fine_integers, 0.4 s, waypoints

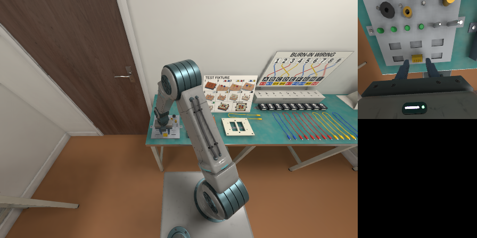R 461 242 853, 0 0 -100, -1 -100 0, 43. Base. Camera 0 149 1571, 63 -1 -78, -1 -100 0
46140,24153,85259,-31367,106,30,4282,0,0,0

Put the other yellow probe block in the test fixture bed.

46155,24218,83217,-31361,100,14,4282,1,1,3
